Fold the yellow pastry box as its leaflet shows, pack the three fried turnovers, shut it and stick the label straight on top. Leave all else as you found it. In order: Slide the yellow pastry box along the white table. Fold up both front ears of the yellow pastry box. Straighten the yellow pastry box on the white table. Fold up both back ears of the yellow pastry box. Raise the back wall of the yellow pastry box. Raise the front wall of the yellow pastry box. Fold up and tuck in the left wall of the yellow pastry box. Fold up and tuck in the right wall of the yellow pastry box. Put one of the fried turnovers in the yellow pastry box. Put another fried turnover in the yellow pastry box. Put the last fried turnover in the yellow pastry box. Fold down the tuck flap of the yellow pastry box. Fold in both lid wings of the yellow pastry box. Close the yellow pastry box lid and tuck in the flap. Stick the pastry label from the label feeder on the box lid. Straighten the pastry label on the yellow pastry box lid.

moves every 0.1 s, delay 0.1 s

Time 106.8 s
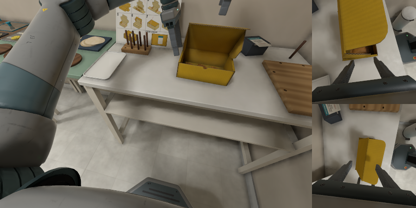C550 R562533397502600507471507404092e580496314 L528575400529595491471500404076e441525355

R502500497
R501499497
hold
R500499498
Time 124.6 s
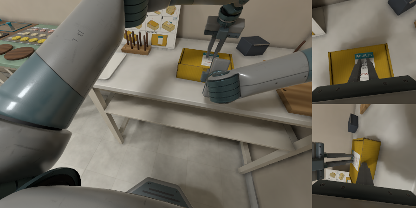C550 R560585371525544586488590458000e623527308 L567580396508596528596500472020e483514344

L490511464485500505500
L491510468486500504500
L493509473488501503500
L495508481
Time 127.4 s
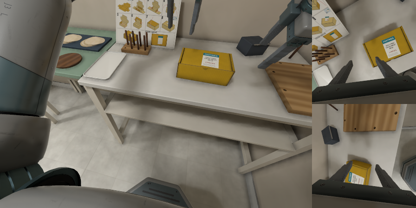C550 R597559360511591540474542413090e648514274 L527552402506598520585506448089e450501346

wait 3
R498499499
hold
hold
R512499495 L520511486497496500481
R526499491 L541522472494492500462
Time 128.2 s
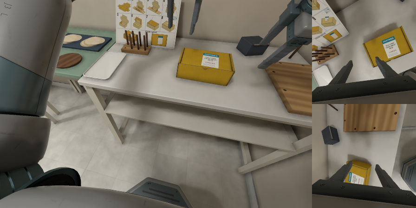C550 R597559360512591541474542413090e648514274 L527552402506598520585506448089e450501346

R539499488 L558532461492490501500e556515499
R541500487 L564533458492489501479e561515495
R529499490 L562533459491488501500
R514499495 L557532461491489501495
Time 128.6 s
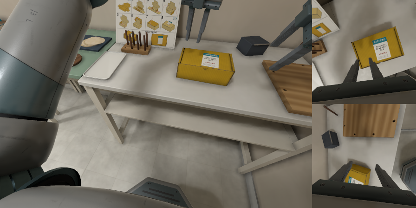C550 R608559357511591541474542413090e653518266 L543561392503599513590503457033e464505346

L544532469493491501500
L531531478496494500500
L517529487498497500500
L508527493
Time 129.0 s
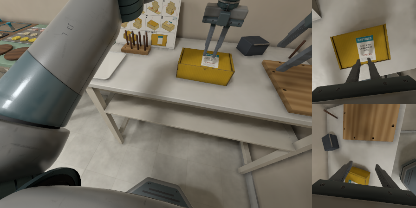C550 R611559356511591541474542413090e654519264 L560572381501600504594501467028e481512344

L502523496e503512503
L500517498
L499511499
L498506499
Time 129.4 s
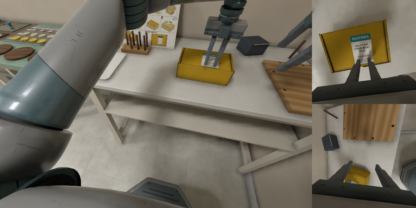C550 R611559356512591541474542413090e654519264 L562581379501600504595501468028e482516345

L498504499
R499499499
hold
hold
L497487500
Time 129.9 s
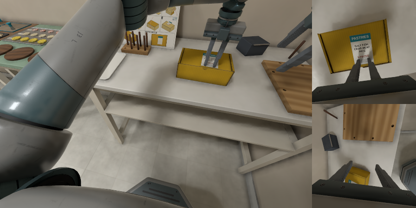C550 R611559356512591541474542413090e654519264 L562582380501600504595500468028e482516345

L492472503500499500516
L480460511502496498500
L466458518505491497517e470476502
L454462525506488497500e458475503
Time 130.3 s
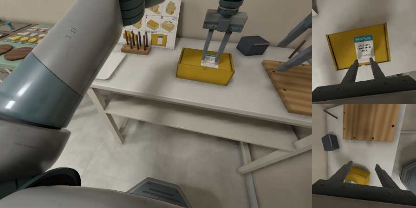C550 R611559356512591541474542413090e654519264 L558573381502600505595500470057e480513344

L448464529507487497516e454476503
L446465531506487497500e455480502
L446465531506487496515e454482501
L447466530506487496500
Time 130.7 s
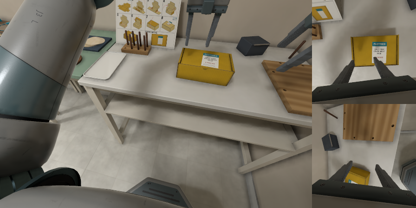C550 R611559356512591541474542413090e654519264 L542562391504599513599498485088e465504345

L450468528506488497500
L463477520505491498500
L478487511
L491494504
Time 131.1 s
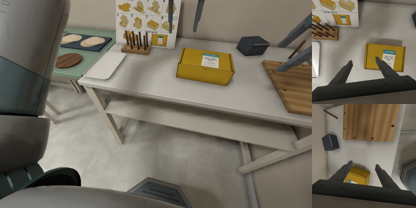C550 R612559356512591541474542413090e655519264 L528552400506598520600495497090e451499345

hold
hold
L498499499
hold
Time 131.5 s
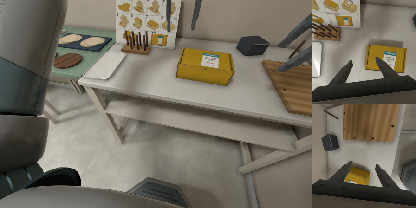C550 R612559356512591541474542413090e654519264 L526551401506598520600495498090e449499345

hold
hold
hold
hold
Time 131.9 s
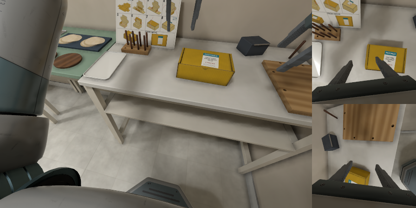C550 R612559356512591541474542413090e654519264 L526551401505598520600495498090e449499345

hold
hold
hold
hold
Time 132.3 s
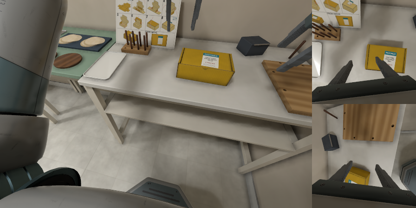C550 R612559356512591541474542413090e654519264 L526551401505598520600495498090e449499345

done
